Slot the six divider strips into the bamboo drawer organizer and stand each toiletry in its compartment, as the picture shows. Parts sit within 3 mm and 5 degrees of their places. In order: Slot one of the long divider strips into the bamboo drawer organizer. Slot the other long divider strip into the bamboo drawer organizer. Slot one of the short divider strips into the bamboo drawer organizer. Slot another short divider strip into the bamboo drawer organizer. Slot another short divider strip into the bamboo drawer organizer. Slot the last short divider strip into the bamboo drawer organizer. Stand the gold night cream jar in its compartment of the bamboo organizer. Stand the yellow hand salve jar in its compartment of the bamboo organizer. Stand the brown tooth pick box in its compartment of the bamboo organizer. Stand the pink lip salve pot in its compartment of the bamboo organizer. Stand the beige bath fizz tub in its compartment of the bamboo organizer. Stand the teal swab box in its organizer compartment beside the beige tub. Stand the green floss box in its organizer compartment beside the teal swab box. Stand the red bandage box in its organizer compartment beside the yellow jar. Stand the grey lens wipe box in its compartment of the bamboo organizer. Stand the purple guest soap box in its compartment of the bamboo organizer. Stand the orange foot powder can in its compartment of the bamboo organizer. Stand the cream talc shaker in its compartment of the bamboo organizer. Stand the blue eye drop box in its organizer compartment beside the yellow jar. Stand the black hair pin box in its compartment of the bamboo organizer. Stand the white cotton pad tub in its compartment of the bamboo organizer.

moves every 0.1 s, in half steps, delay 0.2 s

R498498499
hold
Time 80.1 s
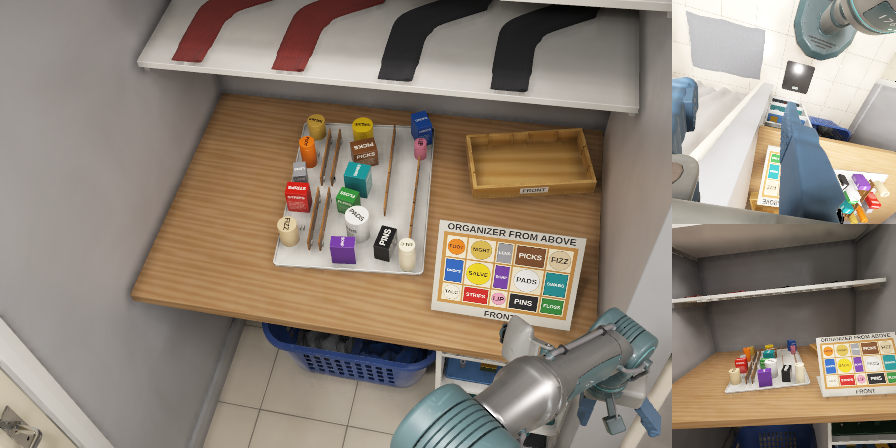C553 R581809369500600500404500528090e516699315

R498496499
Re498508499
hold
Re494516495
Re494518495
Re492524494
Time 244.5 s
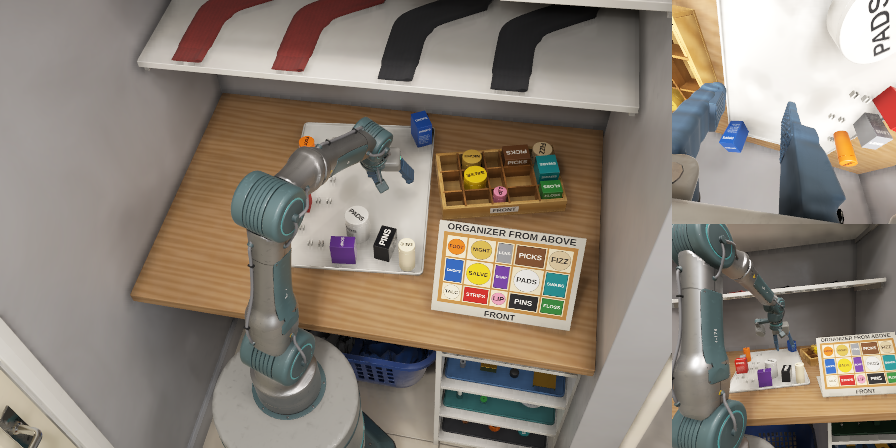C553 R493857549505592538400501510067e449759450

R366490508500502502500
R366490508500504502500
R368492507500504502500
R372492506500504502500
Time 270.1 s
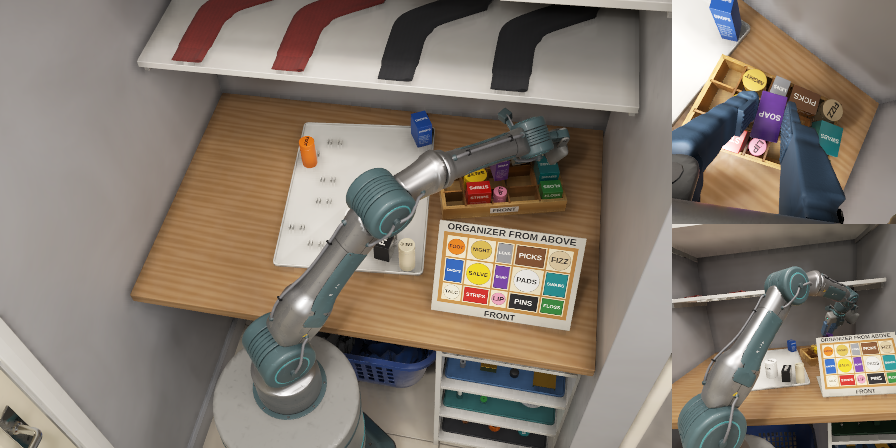C553 R574849558496579561600498510032e497784469

R496514500
hold
hold
hold
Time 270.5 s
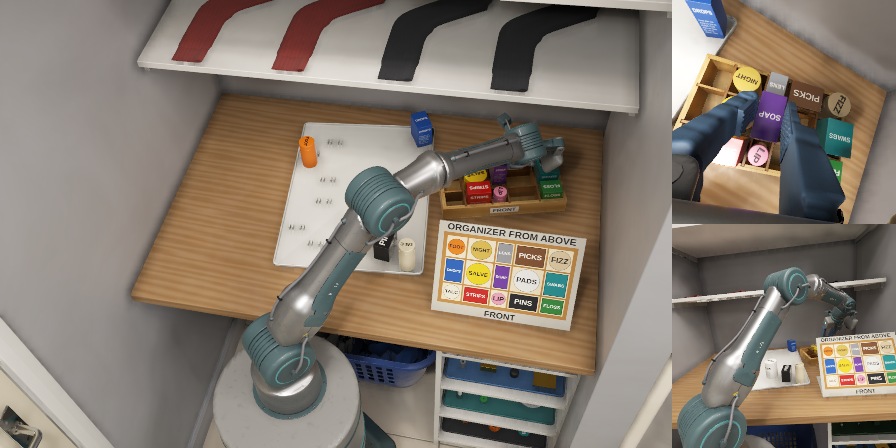C553 R575854559499579561600499503032e496784470

hold
hold
R496494500
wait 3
R498502496500502500500
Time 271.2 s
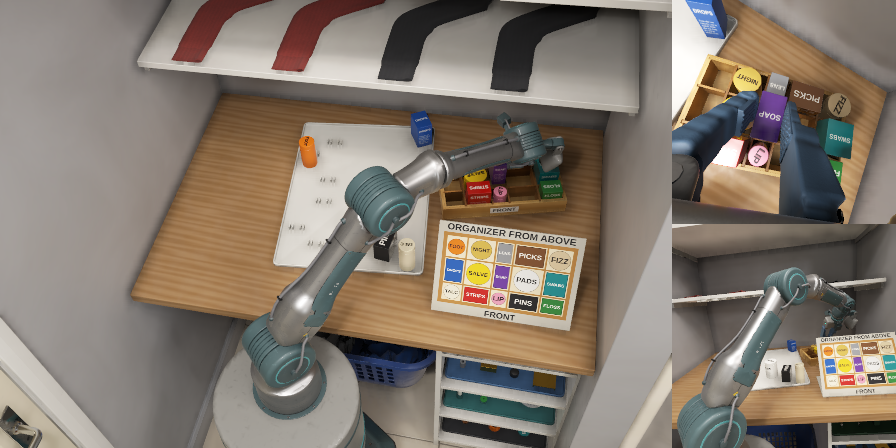C553 R574854559499580561600499503032e496784470

R498510496
R498520496
R498526498
R498530498
R496528498
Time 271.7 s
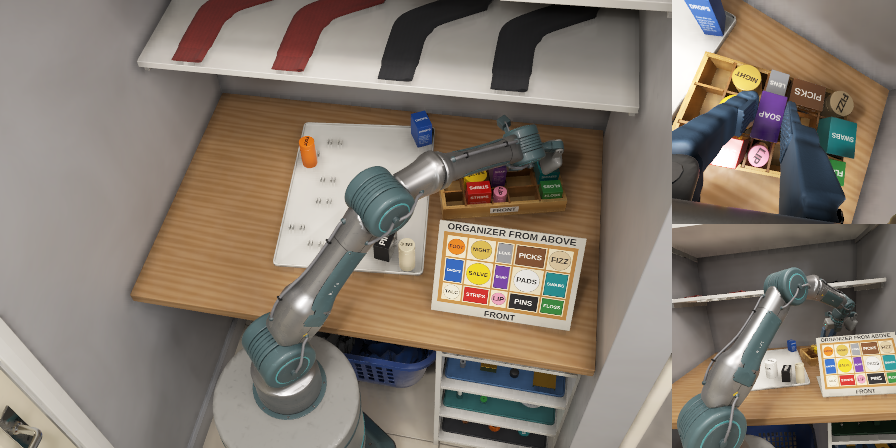C553 R574857559499580561600500502032e496784470

R496524498
R498518500
R498514498
R496508498
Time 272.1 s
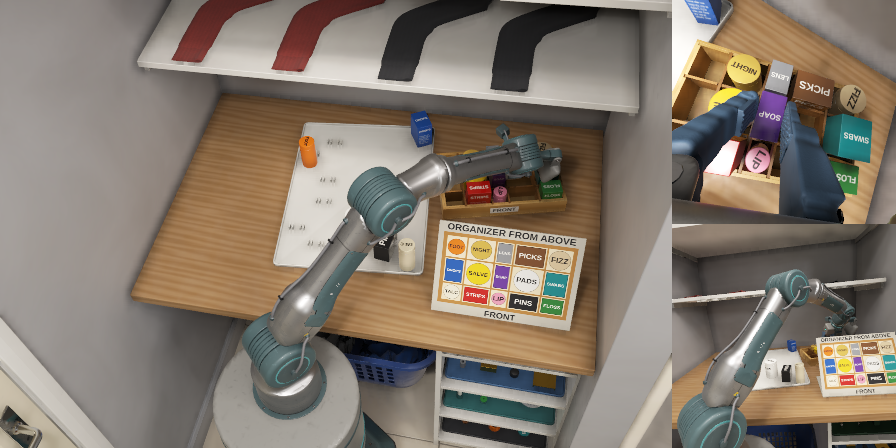C553 R574863559499580561600500502032e497785471

hold
hold
R498498498500500500510
R498498498500500500507
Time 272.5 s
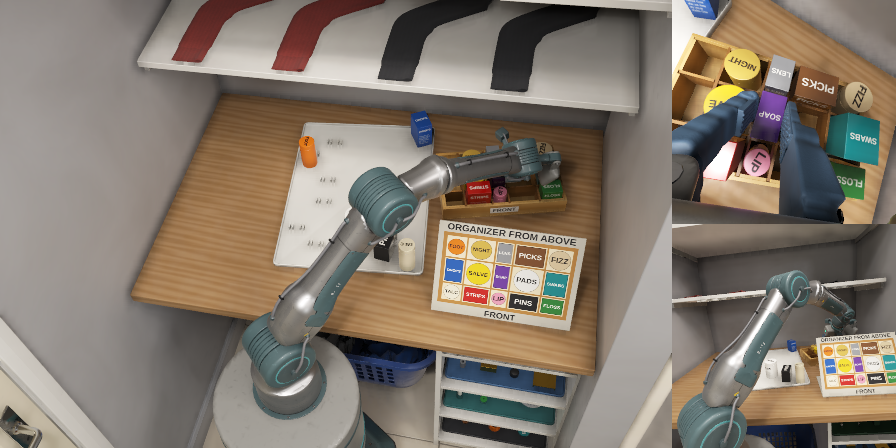C553 R574865559499580561600499502032e498786471

hold
hold
R498494500
R500492500
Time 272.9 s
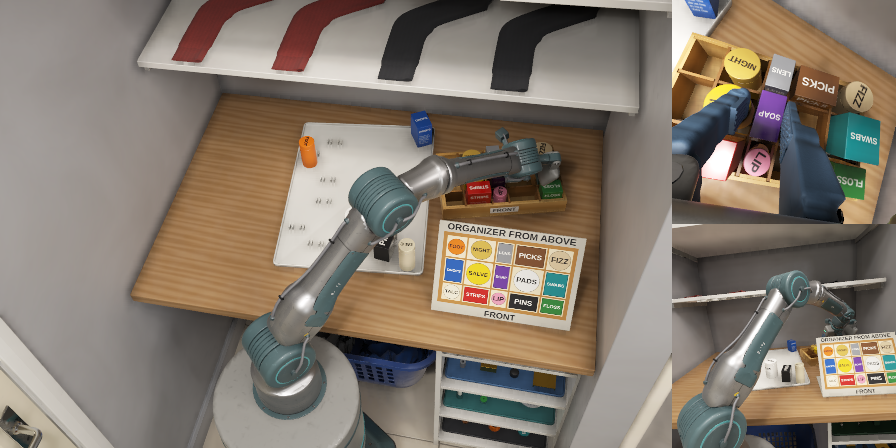C553 R574866559499580561600499502040e498786471

R502484500
R500474498
R488470498496496498512
R472476497490488498500
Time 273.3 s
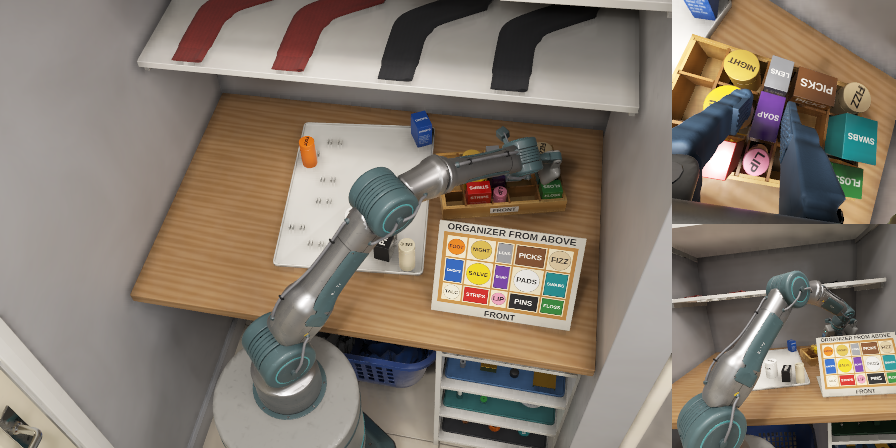C553 R575865559499580561600499502039e498786471

R448486500482476495500
R424494501474464492500
R397500502469452486500
R380512501469440480500
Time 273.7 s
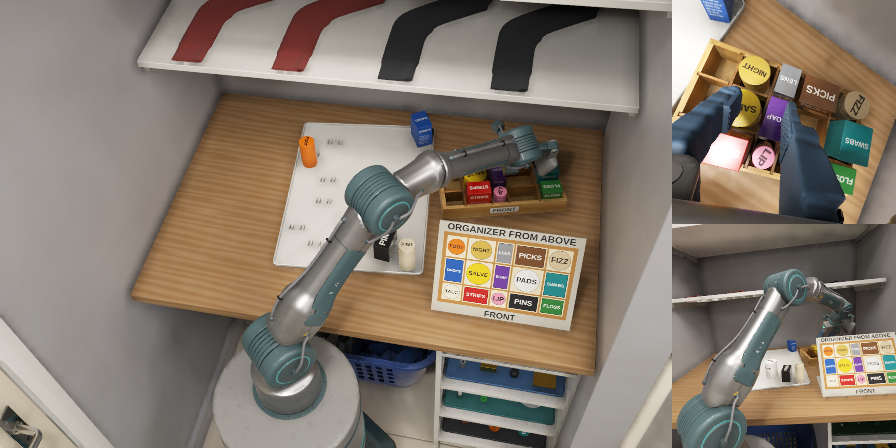C553 R570861559496584555599498511051e496784472

R372520504471434477500
R370526506473432476500
R370526508477430473500
R370524513482428471500
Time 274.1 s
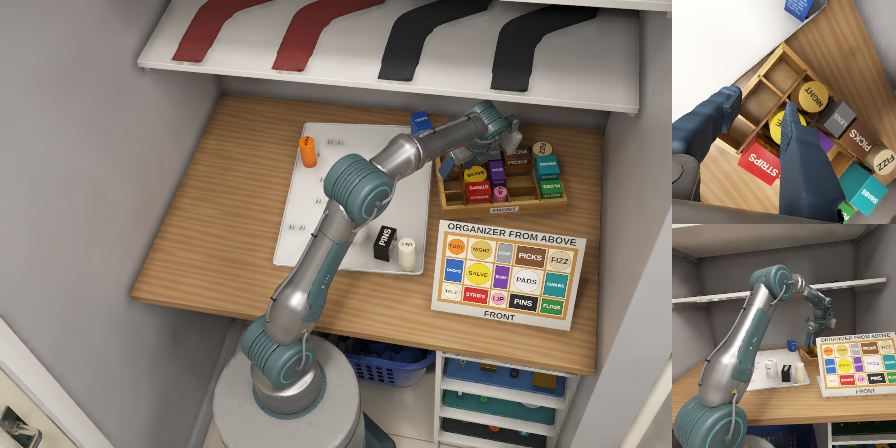C553 R547863560490594533586492550051e485780476

R371518517486428472500
R372510522488426471500
R374502526490426468500
R374494530493426468500
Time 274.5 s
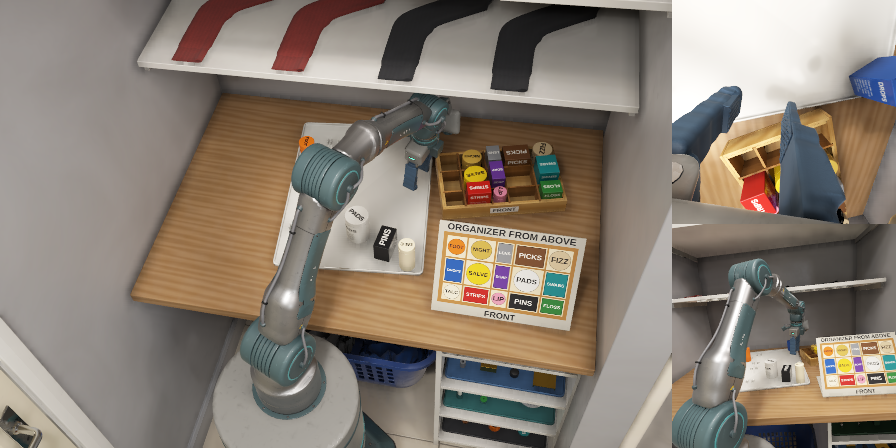C553 R520869563499599516548487587051e470774479

R375484534497426468500
R376476541500428468500
R380466543502430466500
R382460548507432467500
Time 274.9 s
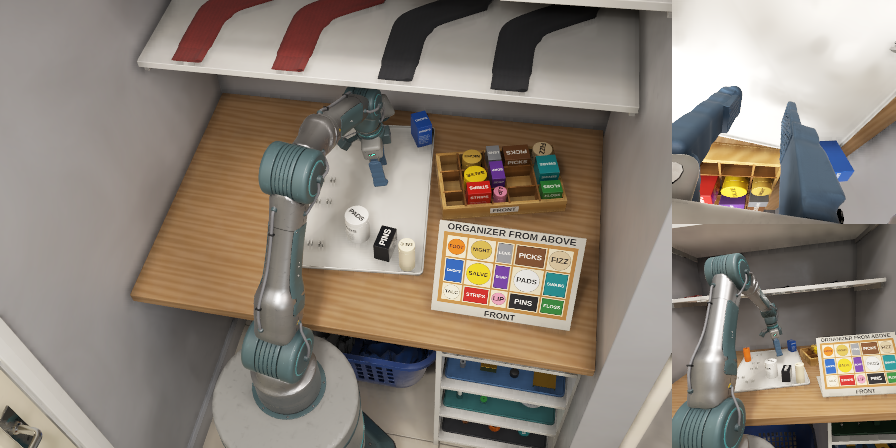C553 R494868570515598513493487599051e454769478

R385456549509436469500
R388452552513440471500
R396454551514444471500
R405458549515452476500
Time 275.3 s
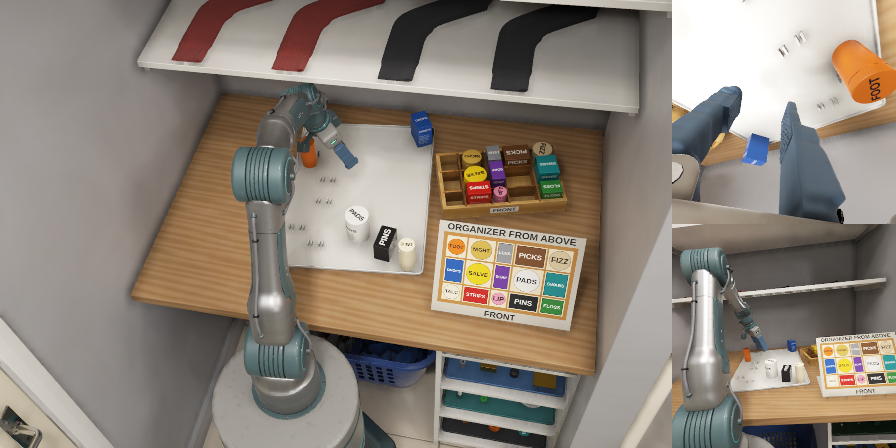C553 R469861580529592528444493583051e442766474

R423468540514462483500
R445480528511474488500
R469496515508484494500
R489512505
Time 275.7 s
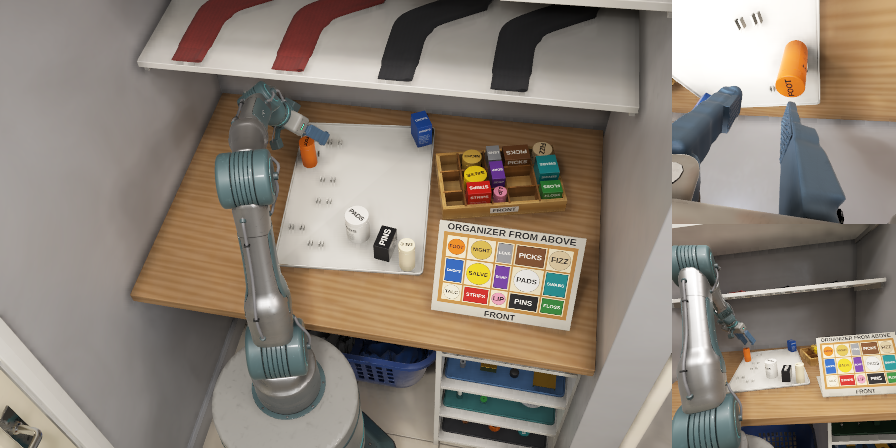C553 R449853590532582547418499558051e435765472

R500516500
hold
R501500497500500500500
hold
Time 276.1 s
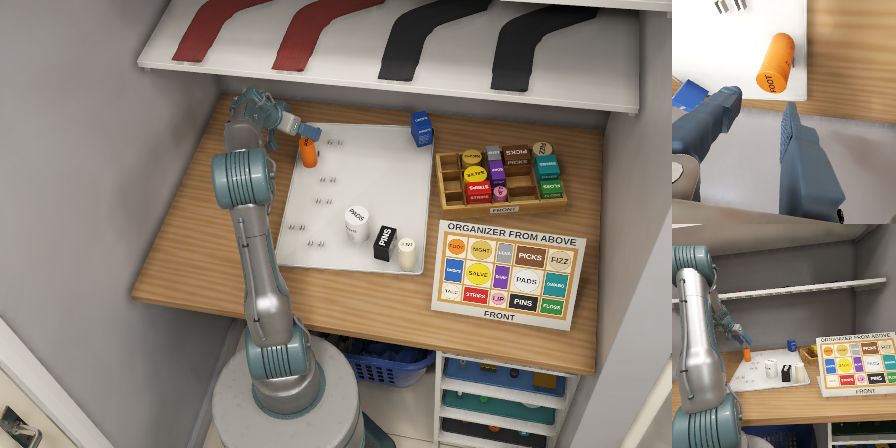C553 R445854593531580552414500552051e434765472

hold
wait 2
R505496497
hold
hold
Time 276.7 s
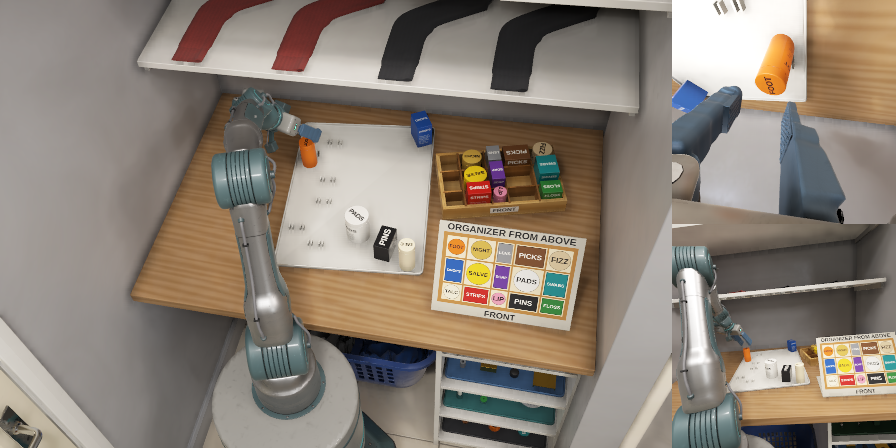C553 R445855592531580552414500552051e434765472

hold
R503506498
R503516498
R502526499
R501528497
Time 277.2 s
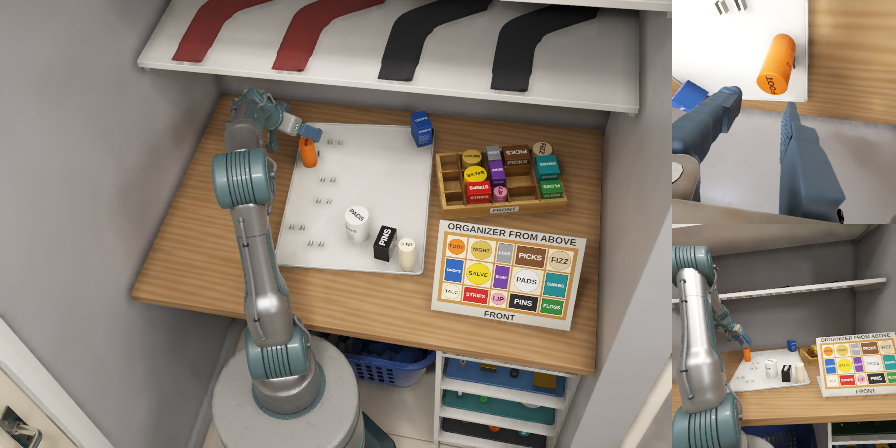C553 R446855592531580552414500552051e434765472

R501530497
R502526496
R502520496
R504510495500500500486
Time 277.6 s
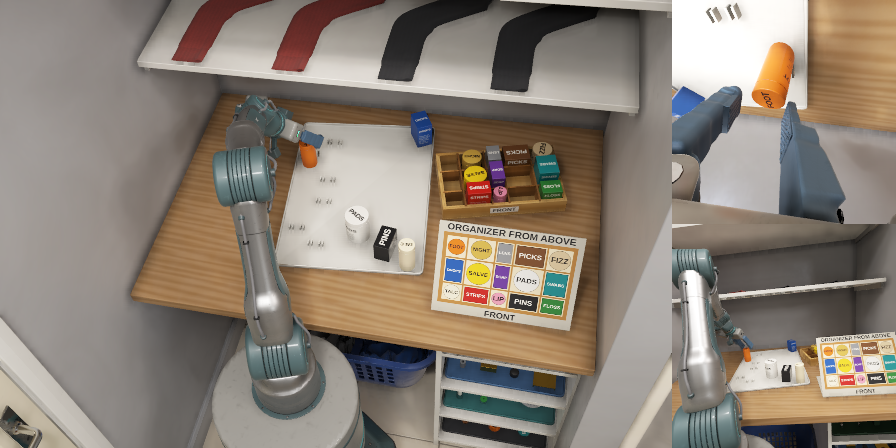C553 R446861592531580552414500552051e434766475

R504502495
R502498496
hold
R501496497
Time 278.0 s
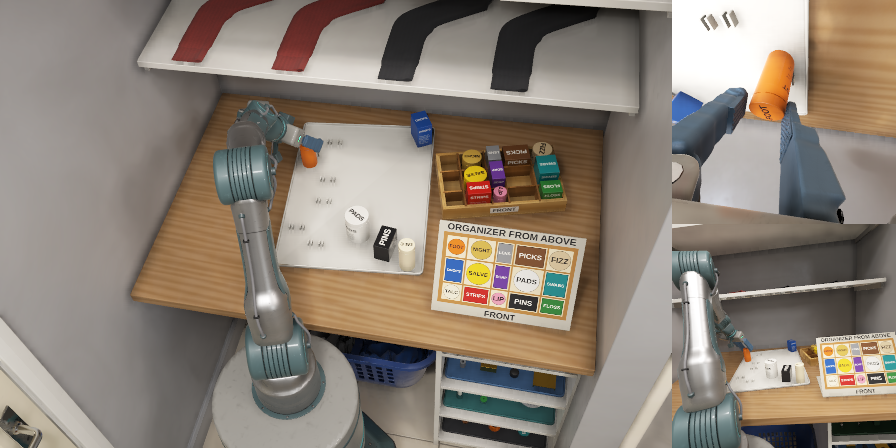C553 R446864592531580551414500552040e434767476

R502482499500500500496
R505468497
R521466492500498500500
R542476489500496500500
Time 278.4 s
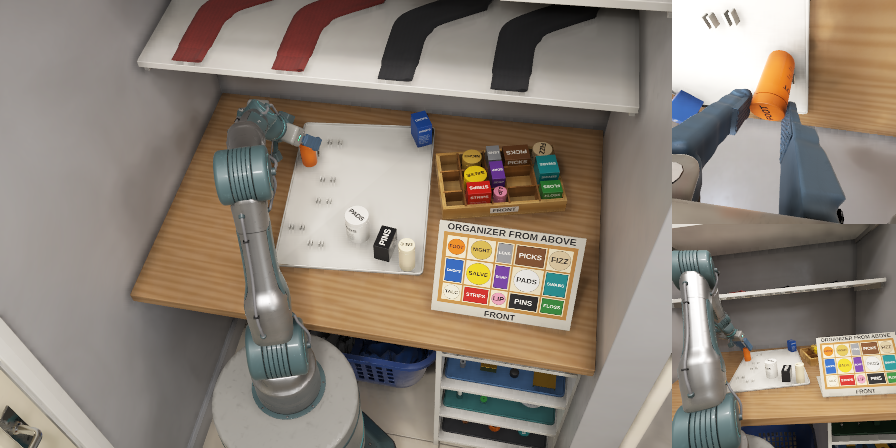C553 R446863592531580552414500552040e434767476

R577480485500492500500
R605480478500490500500
R623482475500488500500
R629484474500488500500
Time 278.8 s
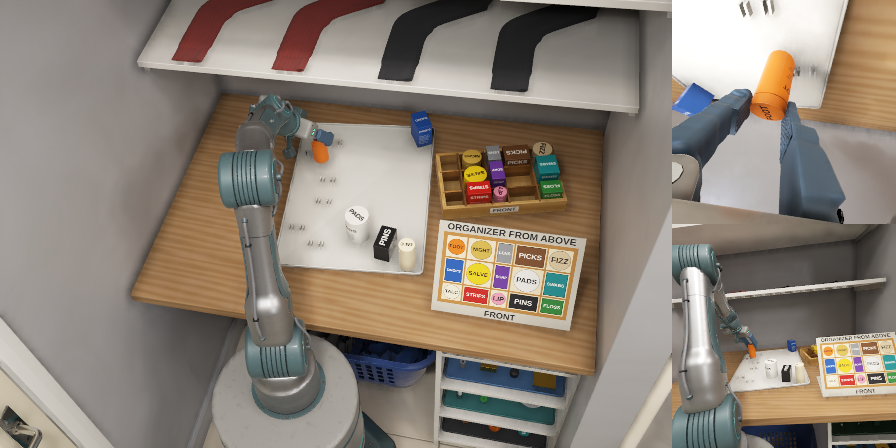C553 R458858590529580553412500548040e437765471

R630486477500488500500
R625484477501490497500
R620484477501490497500
R617488477499488498500
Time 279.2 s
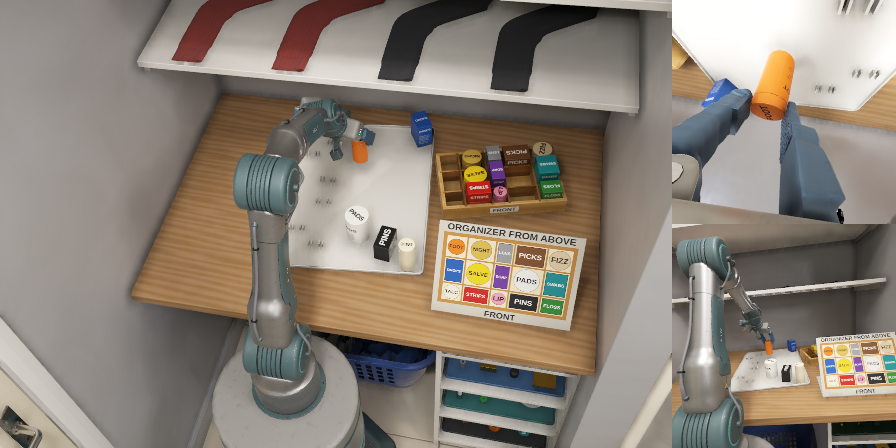C553 R484855585523580555408499540040e446763467

R623488477499488498500
R628488476499488498500
R629486474501488497500
R623486475501488497500
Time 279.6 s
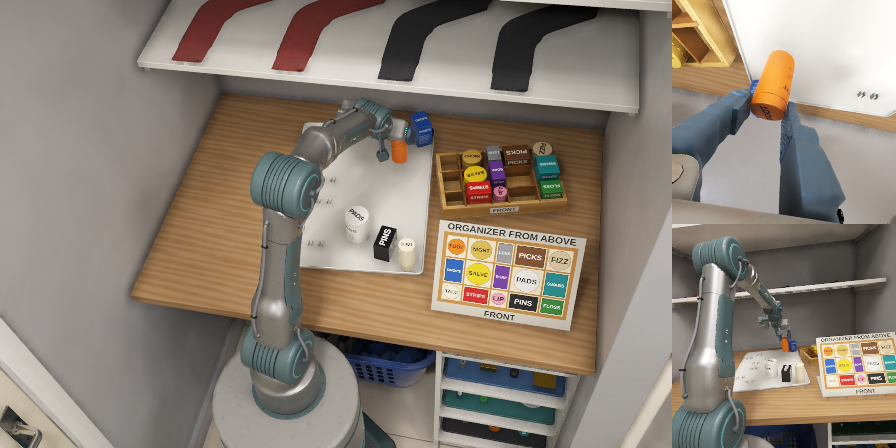C553 R510853581520580557406500533040e455764466

R602490478499490498500
R579496484500492500500
R545502490
R519506495
